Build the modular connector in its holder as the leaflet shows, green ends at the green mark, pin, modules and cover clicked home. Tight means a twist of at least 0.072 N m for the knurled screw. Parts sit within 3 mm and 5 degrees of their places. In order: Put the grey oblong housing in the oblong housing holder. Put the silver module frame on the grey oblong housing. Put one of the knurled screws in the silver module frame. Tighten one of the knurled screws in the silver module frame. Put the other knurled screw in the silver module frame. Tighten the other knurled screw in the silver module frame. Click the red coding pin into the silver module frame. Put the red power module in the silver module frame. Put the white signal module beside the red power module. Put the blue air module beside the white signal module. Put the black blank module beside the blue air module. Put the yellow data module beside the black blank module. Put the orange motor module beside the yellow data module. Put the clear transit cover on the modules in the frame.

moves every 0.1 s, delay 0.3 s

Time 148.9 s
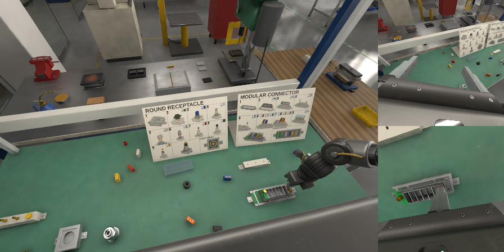C552 R613689318499600500598501518000e646575289 L363589277526550583592513464110e368530163 E489552

hold
R501512500
R501507500
R501501500
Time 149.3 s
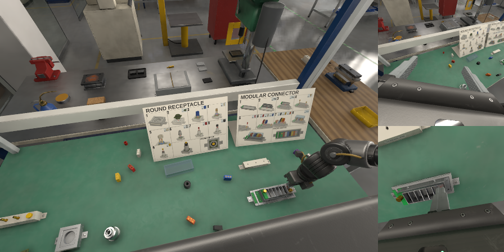C552 R613690319500600501598500518000e647576290 L363589277526549583592513464110e369530164 E489552

R501500500
hold
hold
hold
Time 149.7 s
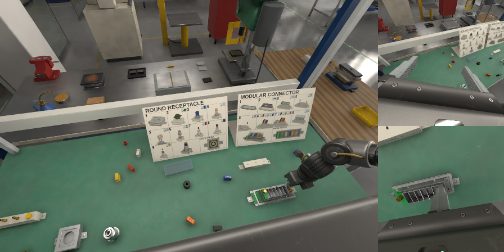C552 R612689318499600500598501518000e646575289 L363589277526550583592513464110e368530163 E489552

hold
hold
hold
R501502500
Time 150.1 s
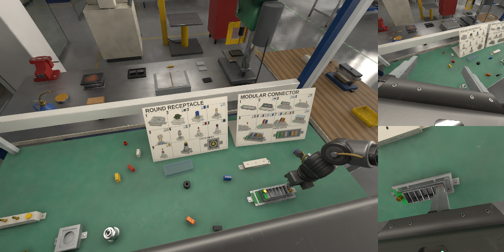C552 R613689318499600500598501518000e646575289 L363589277526550583592513464110e368530163 E489552

hold
hold
hold
R501497500 L508510508499501500460
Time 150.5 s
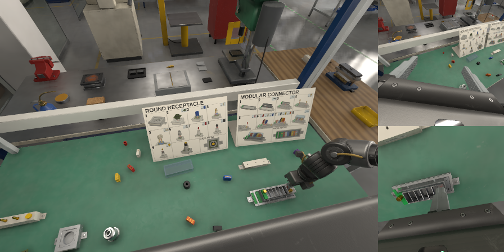C552 R613689318499600500598501518000e646575289 L363589277526549583592513464110e368530163 E489552

R501492500 L515521516497502500460
R500489501 L521530523495502501460
R497489502 L523535526495502501463
R491484507501501500500 L525538528495503501500
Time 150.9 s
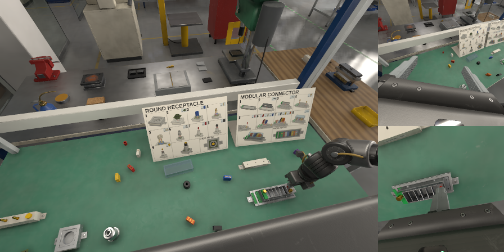C552 R613688318499600500598501518000e646575289 L365592279527550582592512463104e366531165 E489552

R483477513503501501500 L526539529494503501500
R475472520505501502500e498492509 L527539529494503501500
R470470525506501502500 L528539530494503501500
R467467529508501502500 L526539530494503501500
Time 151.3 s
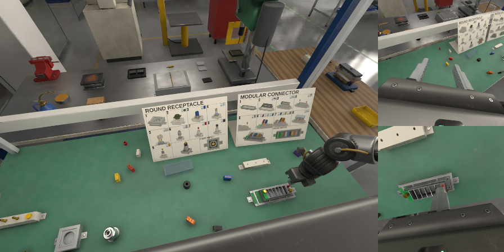C552 R609681321499600503598501517000e647572289 L377609292529558576590510458060e352539183 E489552

R466464530509501502500 L526539529495503501500
R467462530510500502500 L527540529495503501500
R468461529511500501500 L527540529494503502500
R469460529512500501500 L527539529494503502500
